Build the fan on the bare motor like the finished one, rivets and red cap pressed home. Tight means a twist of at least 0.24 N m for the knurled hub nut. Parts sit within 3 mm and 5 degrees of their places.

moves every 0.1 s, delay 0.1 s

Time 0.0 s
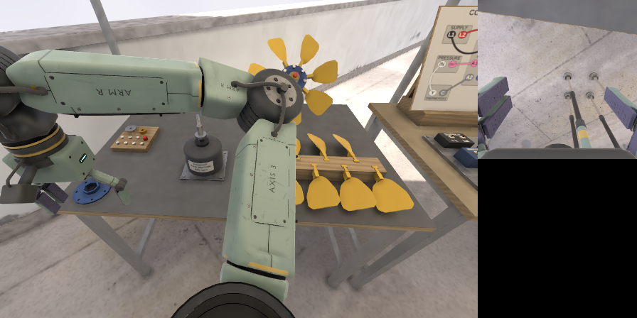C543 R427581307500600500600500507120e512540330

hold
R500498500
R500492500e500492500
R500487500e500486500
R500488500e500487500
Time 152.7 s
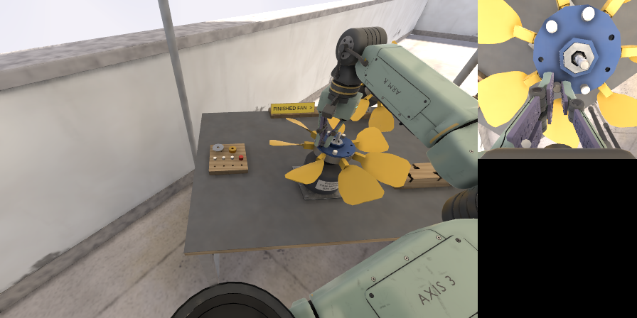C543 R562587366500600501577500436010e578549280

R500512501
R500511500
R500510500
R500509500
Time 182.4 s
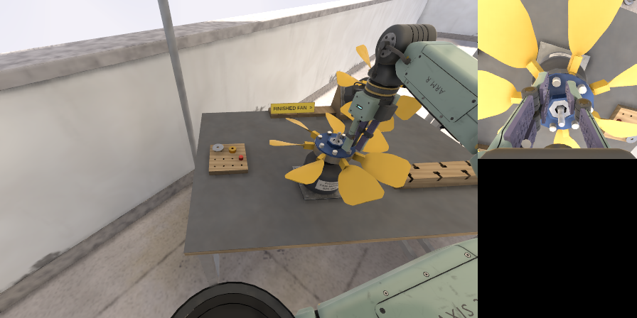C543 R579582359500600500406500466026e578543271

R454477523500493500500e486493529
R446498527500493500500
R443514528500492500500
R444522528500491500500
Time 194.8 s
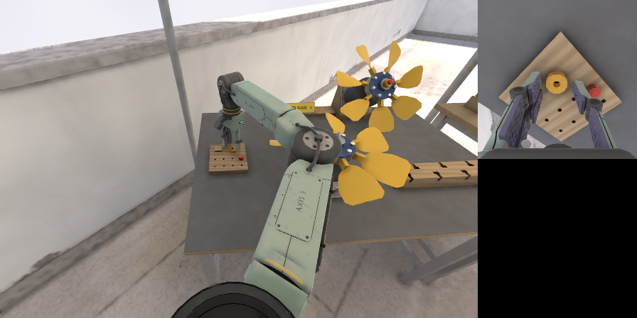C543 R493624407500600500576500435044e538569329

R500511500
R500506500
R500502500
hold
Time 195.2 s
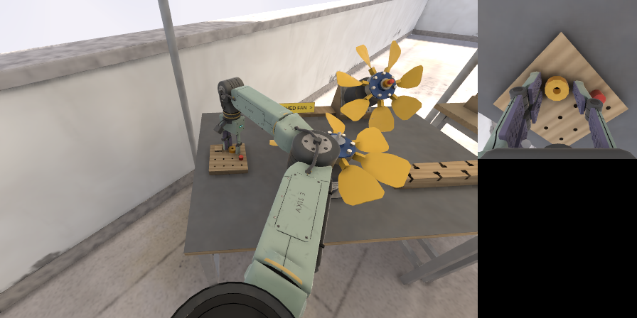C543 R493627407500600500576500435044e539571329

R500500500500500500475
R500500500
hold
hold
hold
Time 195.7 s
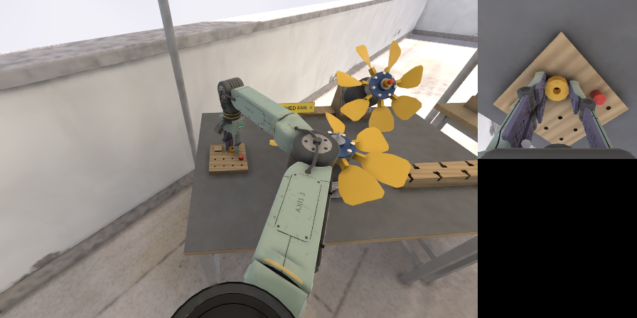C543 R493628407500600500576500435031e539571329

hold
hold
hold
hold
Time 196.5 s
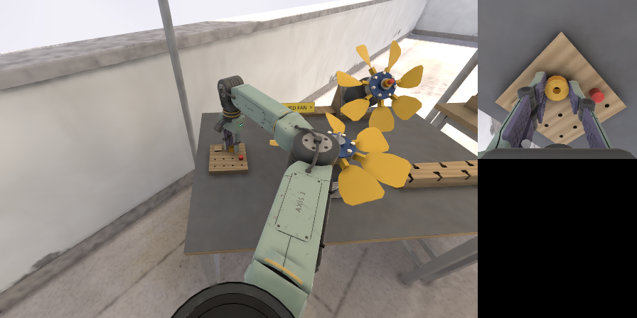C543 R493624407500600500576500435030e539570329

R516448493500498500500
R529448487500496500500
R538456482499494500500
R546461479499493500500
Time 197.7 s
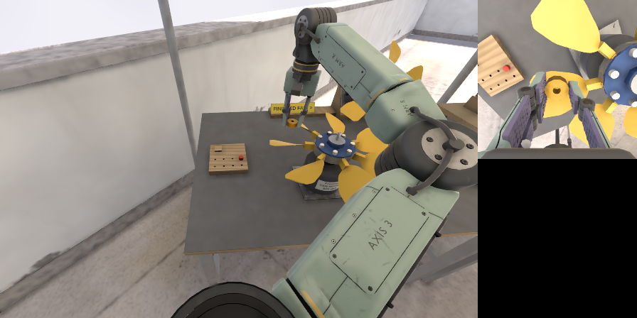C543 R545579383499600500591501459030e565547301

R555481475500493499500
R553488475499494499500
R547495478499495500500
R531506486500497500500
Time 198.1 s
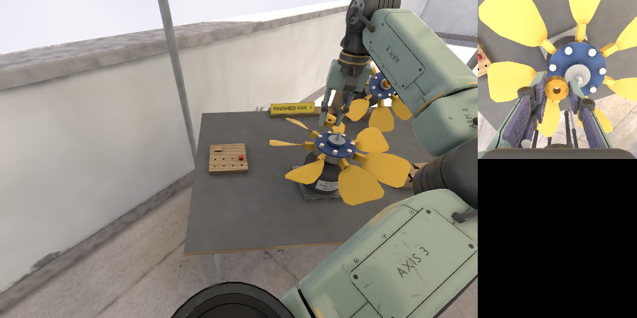C543 R568572372500600500595500469030e572545289

R515514493
R504511498
hold
hold
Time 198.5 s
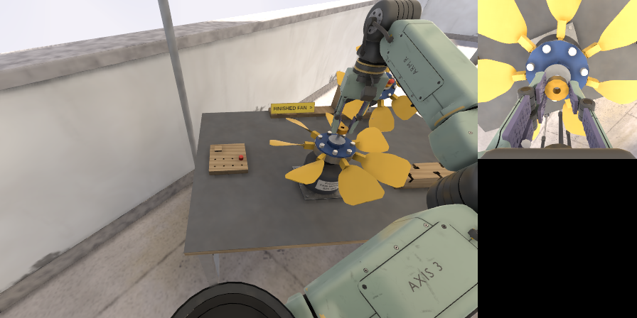C543 R574576369500600500595500470030e575547284

R500500500
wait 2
R500501500
R500503500
R500505500
R500505500
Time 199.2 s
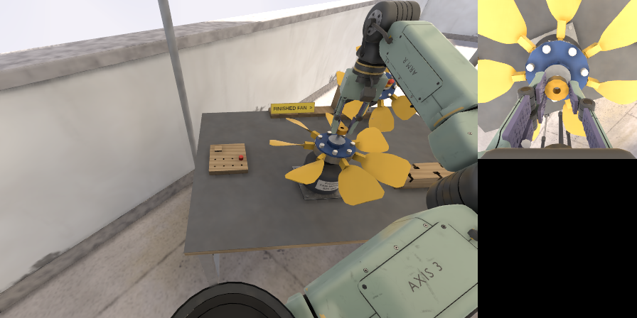C543 R574577369500600500595500470030e575547284

R500505499
R500506499
R500499500
hold
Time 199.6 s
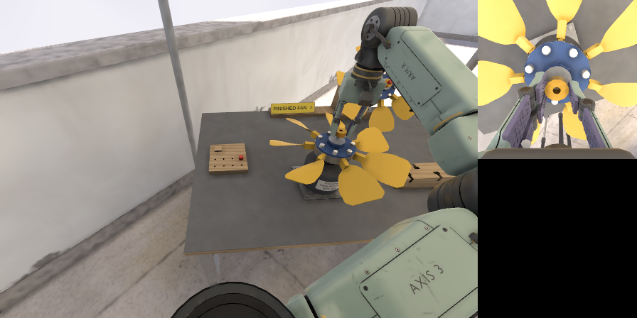C543 R574579369500600501595500470030e576549284

R500497500
hold
hold
hold
R501495499
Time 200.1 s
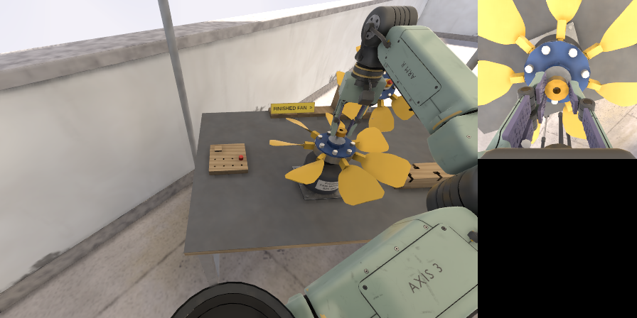C543 R574578369500600500595500470030e576548284

R500491499
R500492499
hold
hold
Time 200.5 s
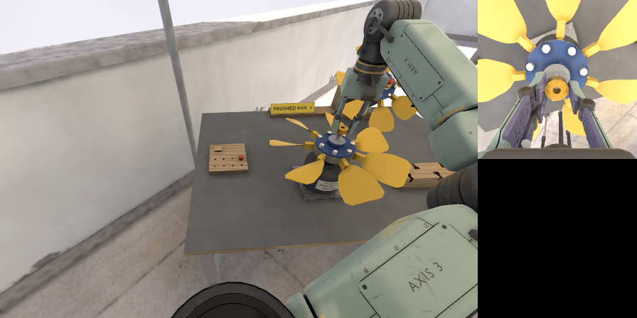C543 R574576369500600500595500470030e575547285

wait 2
R500501500
R500502501
R500504501
R499505500
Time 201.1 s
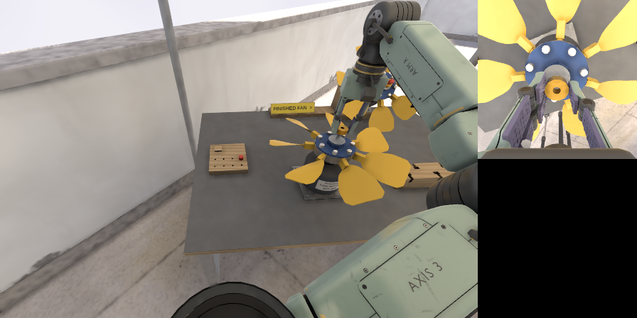C543 R574576369500600500595500470030e575547284

R500506499
R500505500
R500505500
R500506500
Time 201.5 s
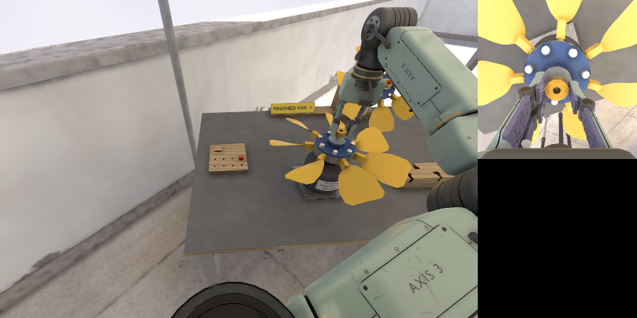C543 R574579369500600500595500470030e576549284

R500506500
R500505500
R500505500
hold
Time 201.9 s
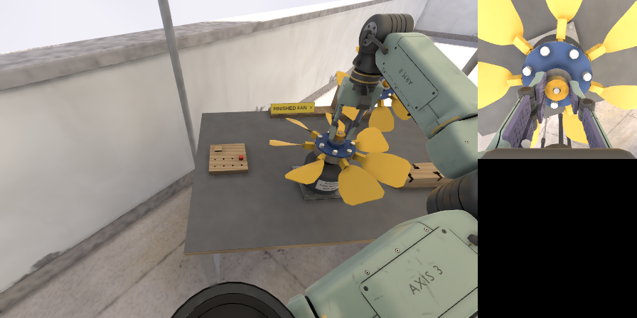C543 R574581369500600500595500470030e576550284

R500501499
hold
hold
R500499499499522500500
R499499499499544500500
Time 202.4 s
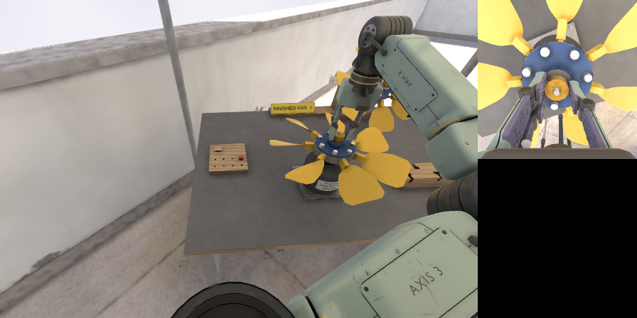C543 R574582369500600500595500470030e577550283

R499499500500554500500
R499499500500554500500
R500499500499555500500
R500499500499555500500
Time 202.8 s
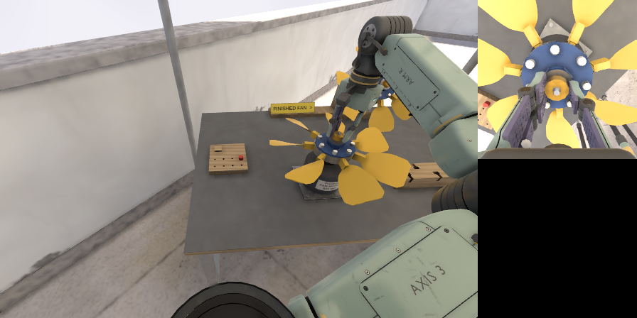C543 R574582369500600500554500416030e576548283

R500499500500555499500
R500499500499554499500
R500499500499555500500
R500499500500554500500
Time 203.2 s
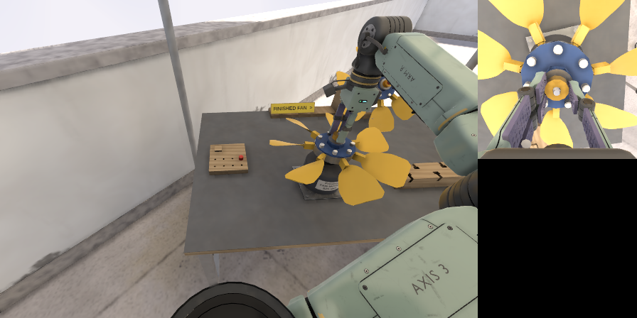C543 R574582369500600500486500401030e575545282

R500499500500554500500
R500499500499554500500
R501499500499554500500
R501499500499554500500
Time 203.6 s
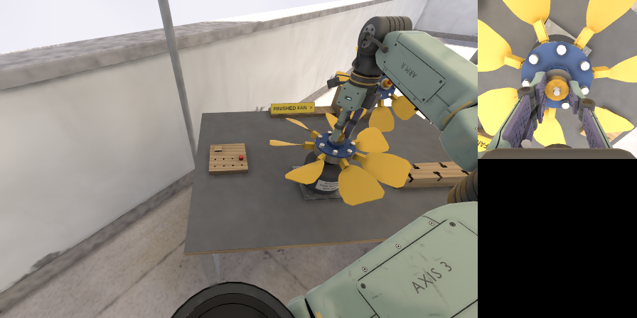C543 R574582369500600500414500449030e574541281

R501499500500554500500e499498500
R501499500500556500500
R501499500500555500500e500500501
R501499500500555500500e501502501
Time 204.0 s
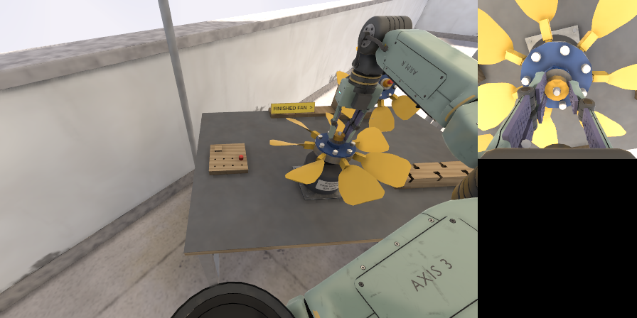C543 R574582369500600500403500526030e573538280

R501499499499554500500
R501499499499554500500e500500501
R501499499499555499500e500501501
R501499499499555499500
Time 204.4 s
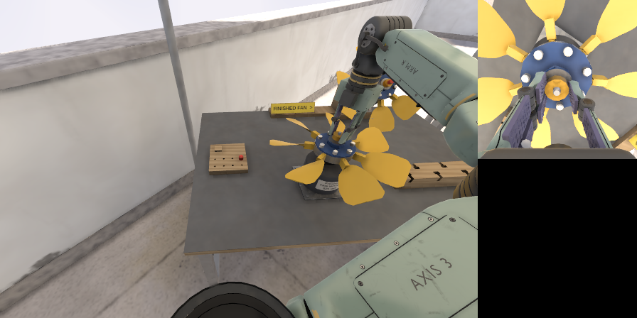C543 R574582369500600500451500587030e573539280

R501499499499554500500e500500501
R501499499499554500500e500501501
R501499499499554500500e499499500
R500499499499555500500e500502501
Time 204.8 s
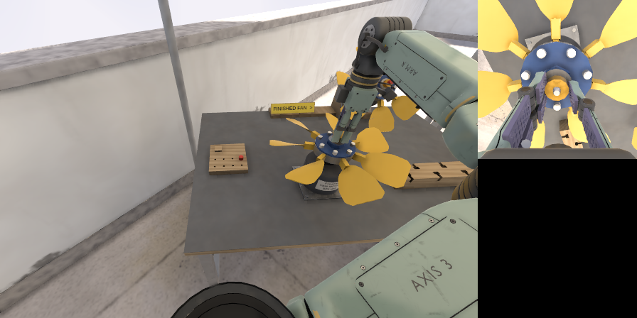C543 R574582369500600501528500596030e573539280

R500499499499554500500
R500499499499552500500e499499501
R500499499499533500500
R500499499499513500500
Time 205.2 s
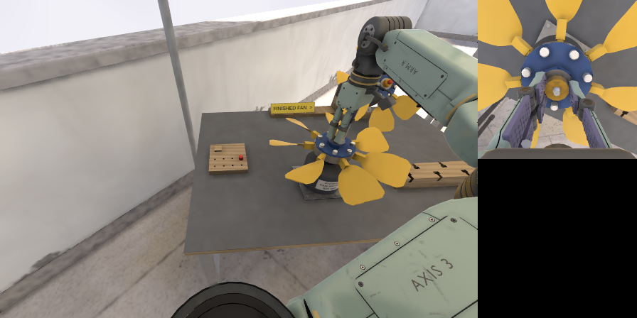C543 R574582369500600501588499548030e573538280

hold
hold
R500499499499496500511
R500499499499490500500
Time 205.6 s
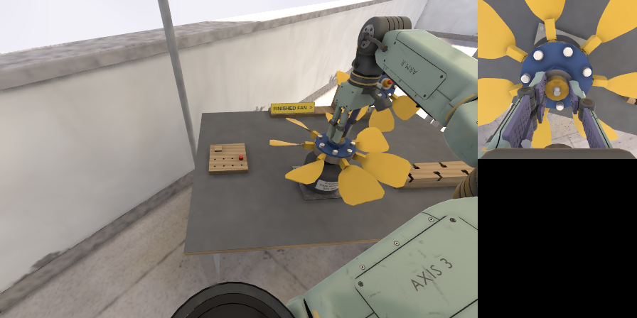C543 R574582369500600500593499538030e573538280

R500499499500473501500
R500500500500455501500
R500501500500446500500
R499500500500444500500
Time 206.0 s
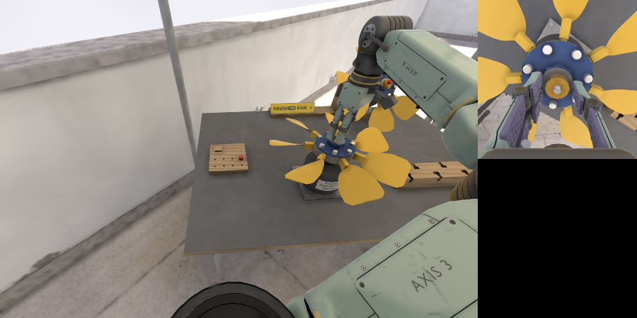C543 R574582369500600500572500569041e574540281

R499500500500445500500
R500500501500444500500
R500500500500445500500
R500500500500444500500
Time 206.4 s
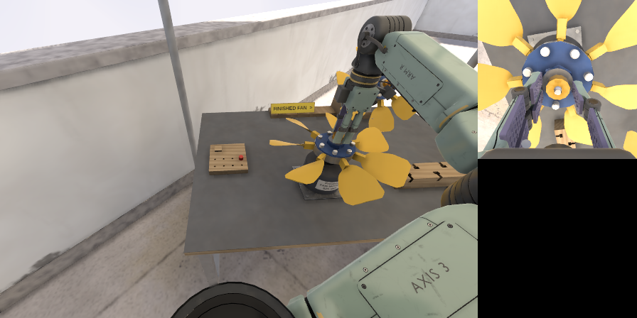C543 R574582369500600500500500600041e575544282

R500500500500445500500
R500500500500445500500
R500501500500444501500
R500500500500444501500
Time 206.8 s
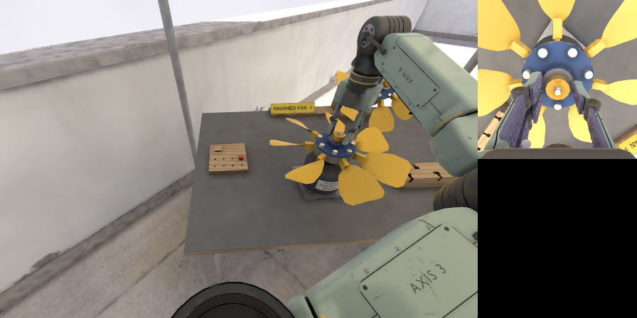C543 R574582369500600500427500568041e576547283

R500500500500446500500e500499499
R500500500501445500500
R500499500500444500500
R500501500500444500500e500502501
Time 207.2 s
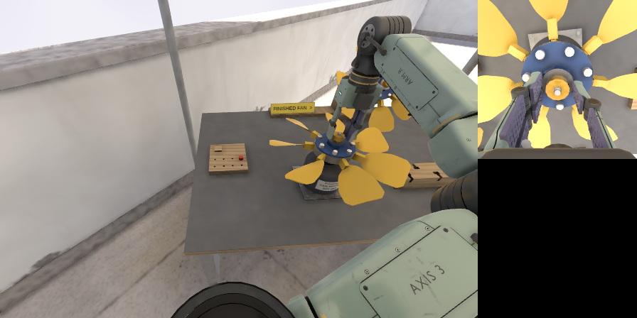C543 R574582369500600500400500494041e576549283

R500500501500444500500e498494498
R500500500500445500500
R500499500500444500500
R500501500500444501500
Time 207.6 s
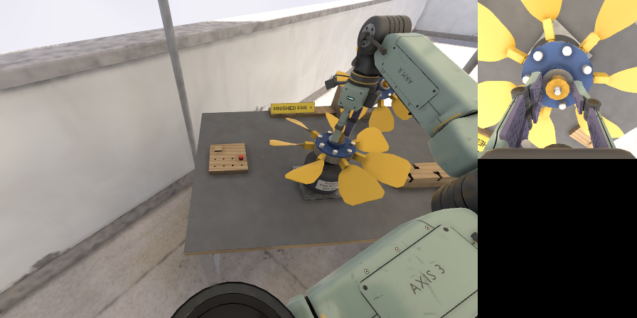C543 R574582369500600500436500423041e576548283

R500500500500445501500e499496498
R500500500500445500500
R500499500500445500500
R500501500500444500500
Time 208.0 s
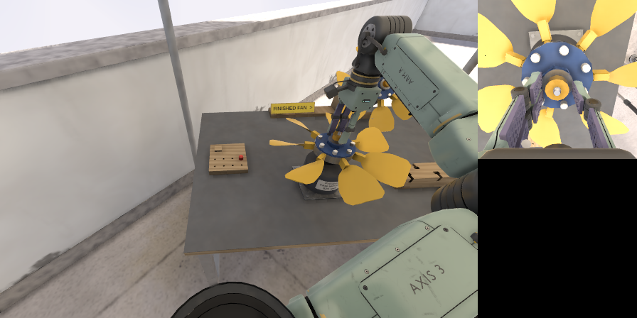C543 R574582369500600500513500401041e576548283

R500500500501445500500e500496497
R500500499500445500500
R500499500500444500500e500500499
R500501501500449500479
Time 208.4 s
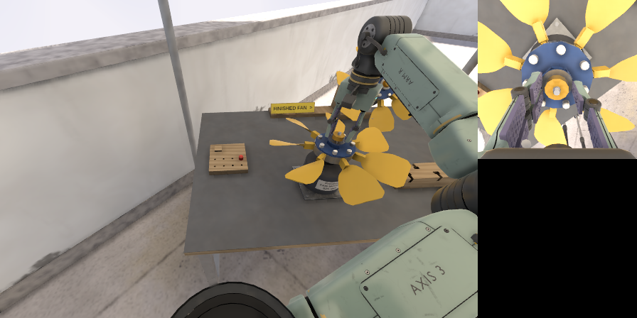C543 R574582369500600500581500442041e576549283

R500500500500470500500
R500500500500497500500
R500500500500525500500
R500500500500545500500
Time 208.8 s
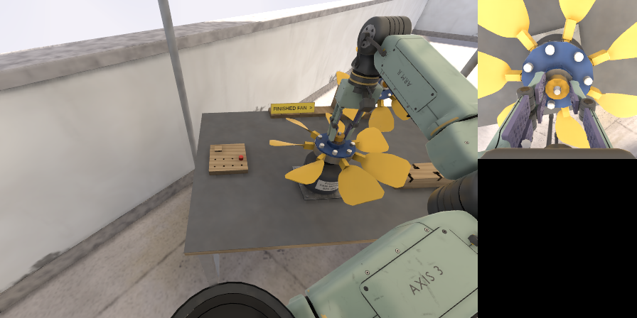C543 R574582369500600500598500482031e576550284

R500500500500553500500
R501500500500555500500
R501500500500556500500
R501500500500556500500
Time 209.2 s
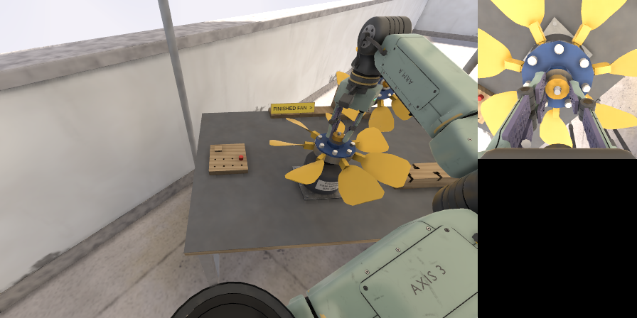C543 R574582369500600500562500421031e576547283

R501500500499556500500
R501500500499556500500
R500500499500555499500e496487496
R500500499500556499500
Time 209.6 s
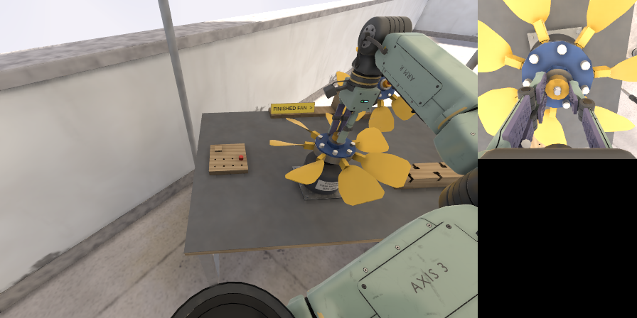C543 R574582369499600500486500401030e575544282

R501500499499555500500
R501500499499557500500
R500500499499556500500e498495500
R500500499499555500500e499499501
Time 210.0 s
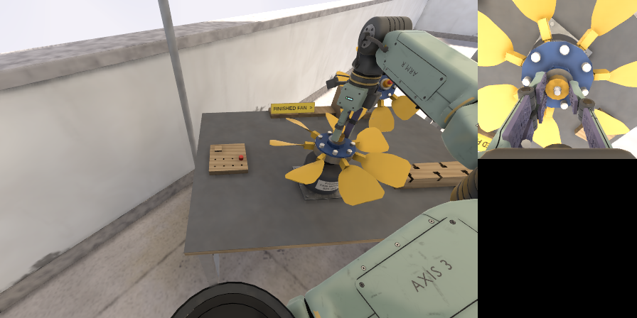C543 R574582369500600501417500443030e573539280

R500500499499554500500
R500500499499555500500e500502502
R500500499499556500500
R500500499499557500500e500500501
